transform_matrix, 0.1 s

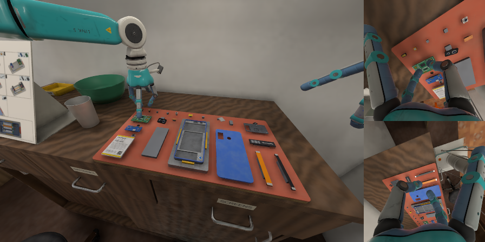R 362 -217 186, 1 1 -100, -46 89 0, 16, tips 0 -15 123, 96 0 109, 0 15 123, -96 0 109. L 520 240 70, 0 0 -100, 28 -96 0, 16, tips 0 15 123, 96 0 108, 0 -15 123, -93 0 111. Base. Camera 161 19 291, 78 18 -60, 22 -98 0
right matrix: -0.885 -0.465 0.009 0.362 -0.465 0.885 0.008 -0.217 -0.012 0.003 -1.000 0.186; gripper: 0.016; thumb: 0.000 -0.015 0.123; index: 0.096 0.000 0.109; middle: 0.000 0.015 0.123; ring: -0.096 0.000 0.109
left matrix: 0.960 0.279 -0.004 0.520 0.279 -0.960 0.000 0.240 -0.004 -0.002 -1.000 0.070; gripper: 0.016; thumb: 0.000 0.015 0.123; index: 0.096 0.000 0.108; middle: 0.000 -0.015 0.123; ring: -0.093 0.000 0.111
base: 0.000 0.000 0.000

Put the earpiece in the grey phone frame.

right matrix: -0.885 -0.465 0.009 0.362 -0.465 0.885 0.008 -0.218 -0.011 0.003 -1.000 0.186; index: 0.097 0.000 0.109; middle: 0.000 0.014 0.124; ring: -0.097 0.000 0.109
left matrix: 0.997 0.082 -0.005 0.544 0.082 -0.997 0.001 0.272 -0.005 -0.002 -1.000 0.064; index: 0.097 0.000 0.108; ring: -0.096 0.000 0.108
